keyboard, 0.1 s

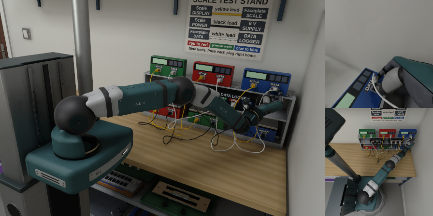R 519 295 1009, 32 -52 79, 91 -4 -40, 4, tips 15 33 125, 16 58 126, 7 45 63. Base. Camera 584, 2 37 93, 100 -5 0

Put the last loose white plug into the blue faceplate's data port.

> a1 f1 w2 k1 j1 x4 thumb 1 6 -4 index 1 -6 -3
